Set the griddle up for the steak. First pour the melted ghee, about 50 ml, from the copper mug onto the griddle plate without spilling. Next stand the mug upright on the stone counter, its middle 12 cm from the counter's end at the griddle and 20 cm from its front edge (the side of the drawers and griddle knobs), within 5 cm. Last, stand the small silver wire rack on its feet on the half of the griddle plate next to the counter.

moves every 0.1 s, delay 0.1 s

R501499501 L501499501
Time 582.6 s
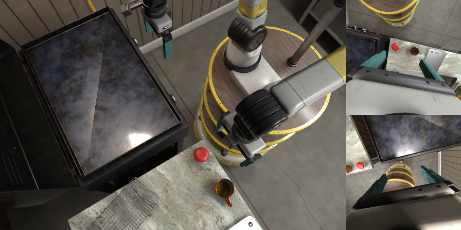C569 R487681384500600500449500586110e559624432 L542683296500600500551500414110e617623341

L502502499501498500500
L503506498503495500500
R501500500 L505512495507490499500
L507519491510485498500
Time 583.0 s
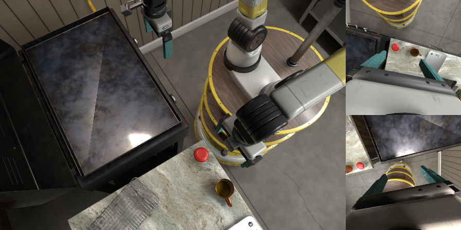C569 R487681384500600500449500586110e559624432 L543686295501600506559504419110e615624340

L508525488514481498500
L509529485516478498500
L510531484517476498500
L510531484517475497500
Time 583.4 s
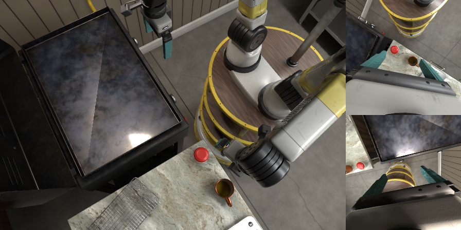C569 R486681384500600500449500586110e559624432 L546699288498596529582518445110e608626332

L509531484517475497500
L508531484517475498500
L508530484518475498500
L508530483518475497500
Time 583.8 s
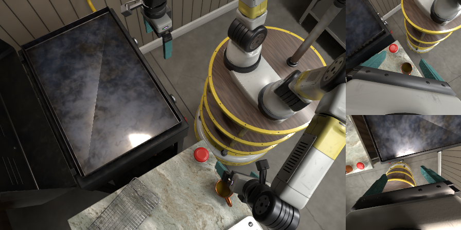C569 R487681384500600500449500586110e559624432 L549713281486585552596523487110e601631319

L507530482517475497500
L507530482516475498500
L507530482517475498500
L507530482517475497500
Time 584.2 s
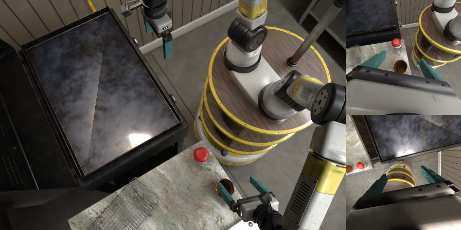C569 R487681384500600500449500586110e559624432 L552727272467570564594517530110e597640304

L506529483516477497500
L504527486514479498500
L502524490511483499500
L500519495507488499500
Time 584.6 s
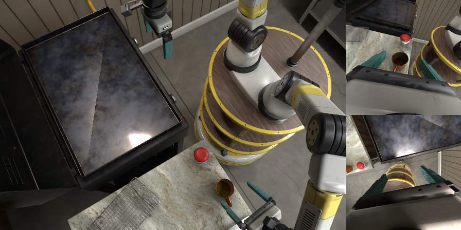C569 R487681384500600500449500586110e559624432 L554739265448556564579503561110e597650293

L498513499504494499500
L498508503
L499503503500499500500
hold
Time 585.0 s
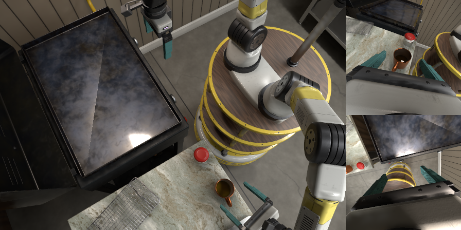C569 R487681384500600500449500586110e559624432 L553744265445554563575500566110e596652291

L500499501
hold
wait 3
L501498502
hold
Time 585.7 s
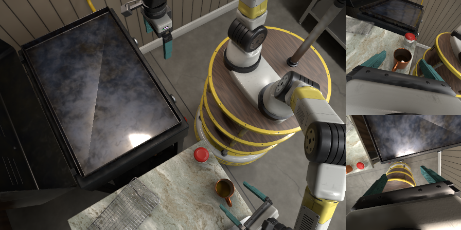C569 R487681384500600500449500586110e559624432 L553743265445554563575500566110e597652291

L501499502
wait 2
L499502503
L497506505
L494512509
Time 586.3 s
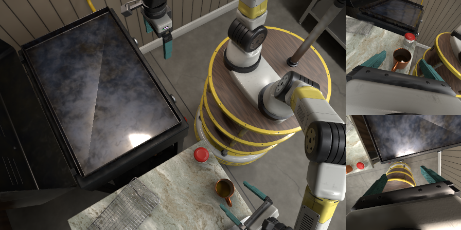C569 R487681384500600500449500586110e559624432 L553744266445555563575500566110e596652291

L491517512
L489522514
L488524515
L489522514
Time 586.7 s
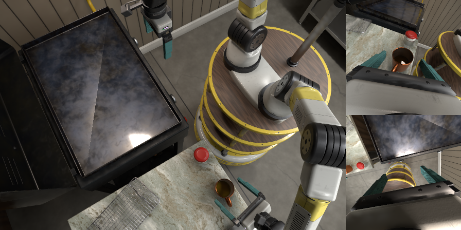C569 R487681384500600500449500586110e559624432 L548753271445554563575500566110e593654289

L491519512
L494513509
L496508506
hold
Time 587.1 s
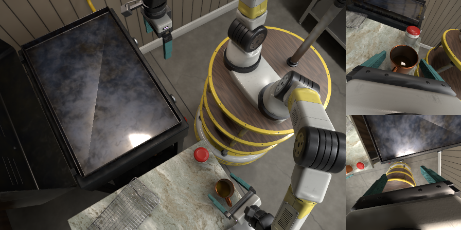C569 R487681384500600500449500586110e559624432 L544761275445554563575500566110e591656288

hold
hold
L500500501500500500460
L500500501500500500460
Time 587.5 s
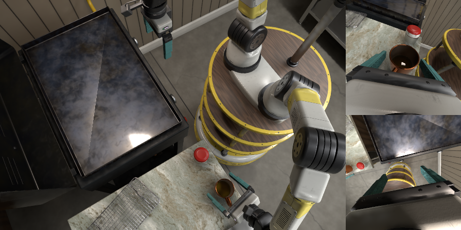C569 R487681384500600500449500586110e559624432 L544761275445554563575500566110e590657288

L501499501500500500460
hold
L500499501500500500460
L500499501500500500472
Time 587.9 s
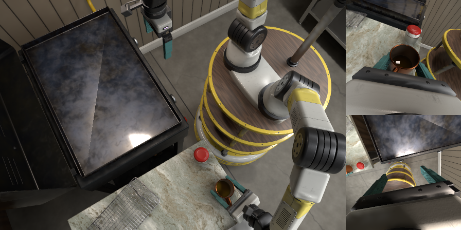C569 R487681384500600500449500586110e559624432 L544761275445554563575500566070e590657288

hold
hold
L500497501
L499492501
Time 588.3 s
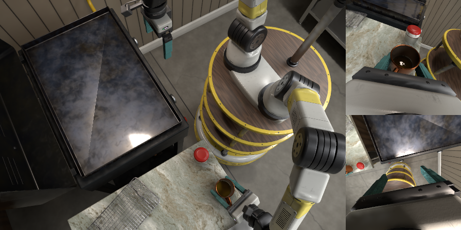C569 R487681384500600500449500586110e559624432 L544761275445554563575500566070e590656288

L498483501
L496473502
L491467504499501500500
L485467508
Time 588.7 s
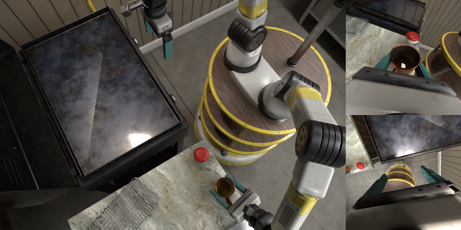C569 R487681384500600500449500586110e559624432 L541751276445555563576500565070e592651294

L476471515
L467479522
L459487529
L453492535
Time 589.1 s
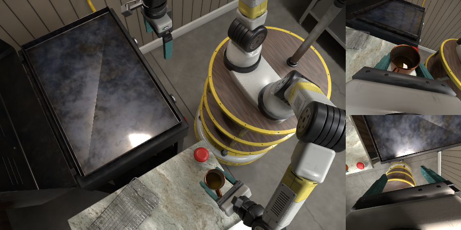C569 R487681384500600500449500586110e559624432 L527742285446555563576500565070e590645302

L449495538
L448496538
L449496538
L449497538e477501515
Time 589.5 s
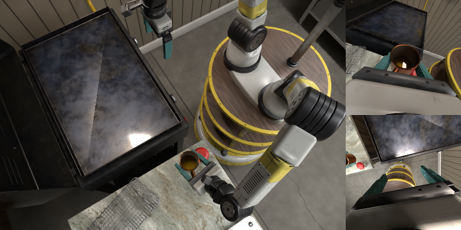C569 R487681384500600500449500586110e559624432 L504740302446555564576500565070e582643309

L450498538499500502500
L451499539497502503500
L453501540494505505500
L455504541491507507500
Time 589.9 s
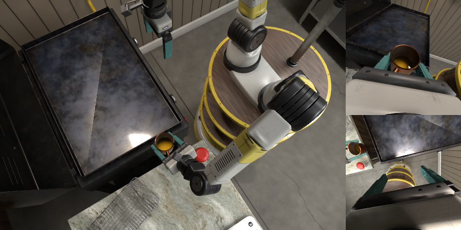C569 R487681384500600500449500586110e560624432 L481740319446556563579506561070e572644315

L457507542489509509500
L458508543488511511500
L459510544487512512500
L459510544486512512500
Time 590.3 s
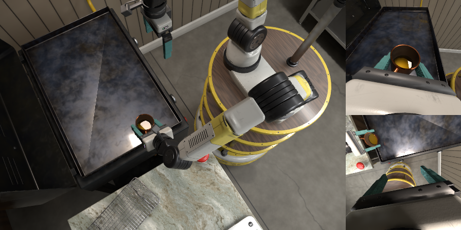C569 R486681384500600500449500586110e560624432 L462744339448559562585528545070e561648321

L461509541486512511500
L466508535488510510500
L474506527491508508500e480512515
L483503517494505506500
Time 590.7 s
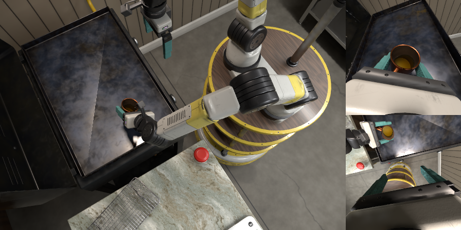C569 R486681384500600500449500586110e560624433 L447748355449562560585546525070e551653328

L490501509496503504500
hold
hold
hold
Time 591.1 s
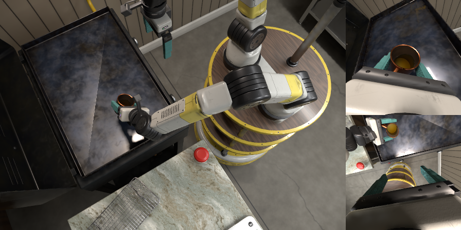C569 R486681384500600500449500586110e560624433 L444749358449562559584550521070e550654329

hold
hold
hold
L502499499
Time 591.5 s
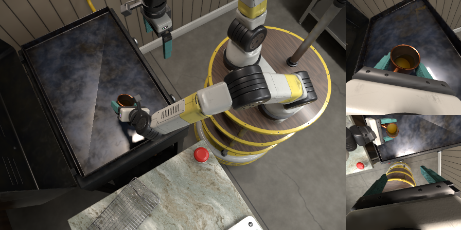C569 R486681384500600500449500586110e560624433 L444749358449562559584550521070e550654329

L502499498
hold
hold
hold
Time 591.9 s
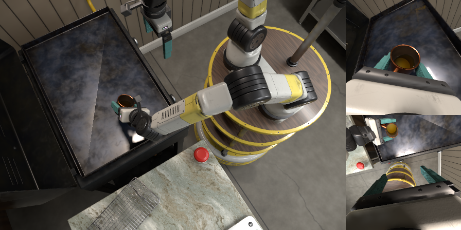C569 R486681384500600500449500586110e560624432 L444749357449562559584550521070e550654329

L501500500498503502500
L501501500495506506500
L501501500492510510500
L502502500489513513500
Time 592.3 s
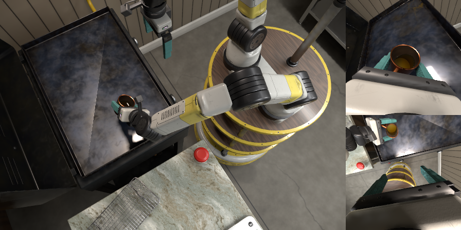C569 R486681384500600500449500586110e560624432 L444749357449562559581558509070e550655328

L501502501487516516500
L501502500486518518500
L501501500486517517500
L501500500488515515500
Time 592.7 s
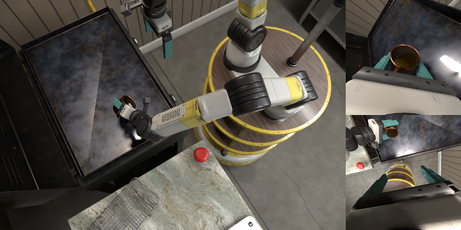C569 R486681384500600500449500586110e560624433 L444751357448561560562575477070e550656324

L502499500489513513500
L502499500490512512500
L501499500491511512500
L501499500491511512500
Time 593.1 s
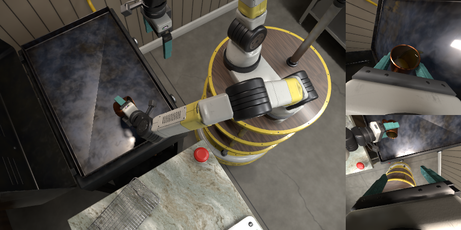C569 R486681384500600500449500586110e560624433 L444751357448561560540580454070e551657321

L502498500491511512500
L502498501491511512500
L501499501491511513500
L501499500491512513500
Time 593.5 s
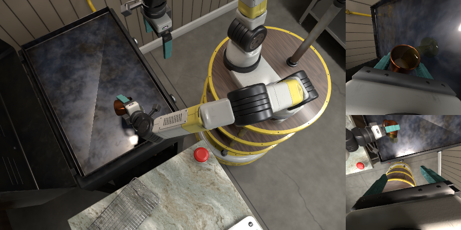C569 R486681384500600500449500586110e560624433 L444751357447559561515577438070e552658318

L501498500492512514500e500507491
L501498501492512516500e501508488
L501498501492512518500e502511483
L500497500492512520500
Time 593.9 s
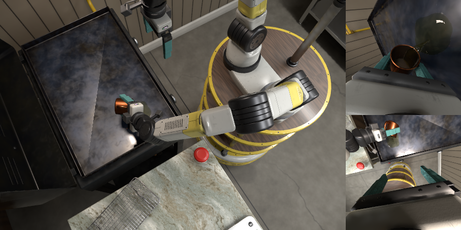C569 R486681384500600500449500586110e560624433 L444751358445554564484568429070e553661312

L500497500493511519500
L501497501495509517500
L501497501497506512500
L501498500498504508500
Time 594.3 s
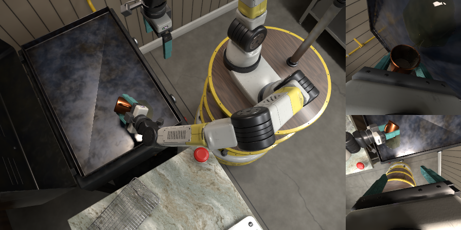C569 R486681384500600500449500586110e560624433 L444750358441545567459555427070e555667303

hold
hold
hold
hold
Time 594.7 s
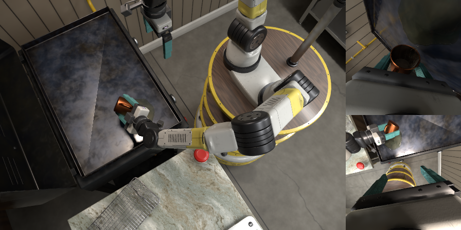C569 R486681384500600500449500586110e560624433 L444750358441544568456553428070e555668302

hold
hold
hold
hold
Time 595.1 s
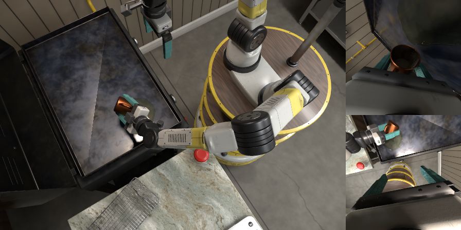C569 R486681384500600500449500586110e560624433 L444750358441544568456553428070e555668302

hold
L501500502
hold
hold
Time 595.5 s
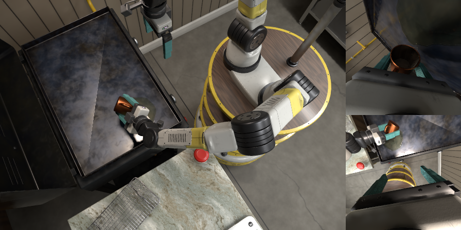C569 R486681384500600500449500586110e560624433 L444750358441544568456553428070e555668302

hold
hold
hold
hold
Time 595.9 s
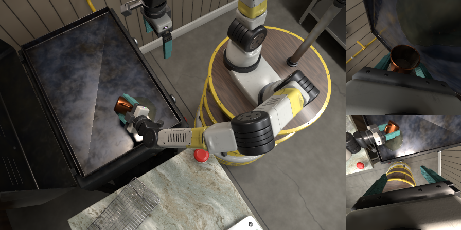C569 R486681384500600500449500586110e560624433 L444750358441544568456553428070e555668302

R502499501500500500468 L502498500502497495500
L502498499505493488500
R501500501 L501498499509487478500
R501500500 L501498499514481470500
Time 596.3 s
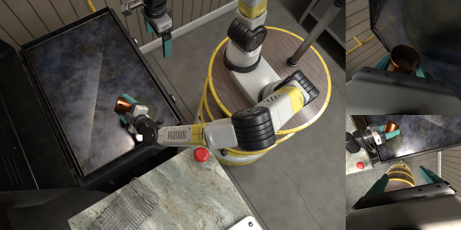C569 R487681384500600500449500586081e560624433 L444750357442549565476566429070e554663308

L503497499519475465500
L504496498523471462500
R500502494499500500500 L505495496525469462500
R498506486497501499500 L506494493527467464500
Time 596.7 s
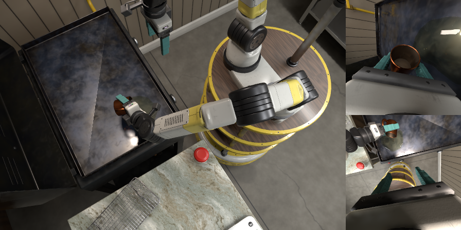C569 R486681383500600499449501586078e559624432 L445748356447560560544580459070e552656321

R495512474495502498500 L511493487527467466500
R493517464494503498500 L517492480527469469500
R492522454492504498500 L523492471526472472500
R490524446491504497500 L528492464526474475500
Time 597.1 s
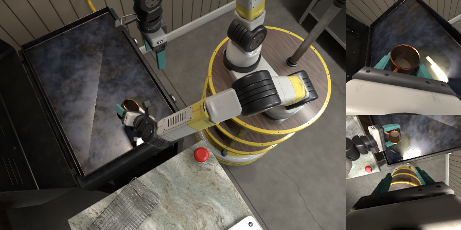C569 R483689368504599490453510587078e552625426 L452745347448561560583551520070e556651323

R489525443490504497500 L533492457524477477500e514496487
R489526443490505497500 L535493452523479480500e514497484
R489526444489505497500 L537496450519483484500
R488526443489504497500 L537499450514487488500
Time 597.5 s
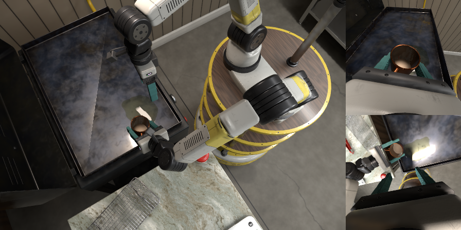C569 R477701342508597476460526588078e540629415 L467743326446556563580511559070e564649316

R488525443489504496500 L537504451508492493500
R488525443489505496500 L537508451504497497500
R487525444490505497500 L537511450
R487525444490505497500 L536512451
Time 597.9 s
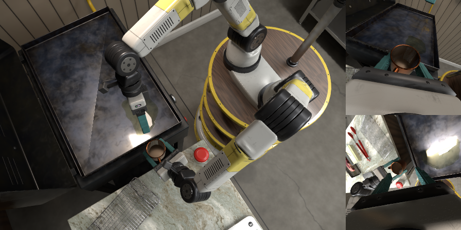C569 R471712317512591461468541586078e527638403 L483746304445554563576501565070e570651306

R488525444489505497500 L535513454500500500500
R488525444489504497500 L532515458
R487525444489504497500 L526518466
R487525444489505497500 L519521474
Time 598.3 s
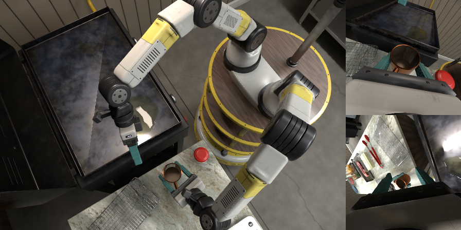C569 R465724291514584447476555580078e516651390 L496754285445554564576500565070e573658296

R487524446489505497500 L512519483
R488524447490505497500 L507516491
R491526454492504498500 L504511497e493511496
R494528461493503499500 L501505500
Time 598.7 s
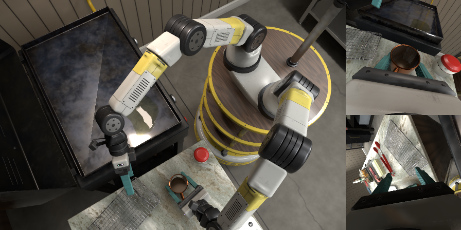C569 R460736268514575436484566574078e508668378 L500761279445554564576500565070e572664291

R497527472495502499500 L500501501
R499524482497501500500
R500518489
R501511495
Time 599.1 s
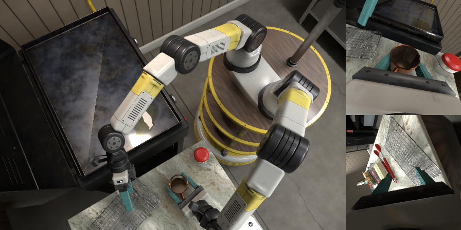C569 R459747258514572432486569571078e505679371 L500761279445554564576500565069e571664291

R501505499
R501501501
hold
hold
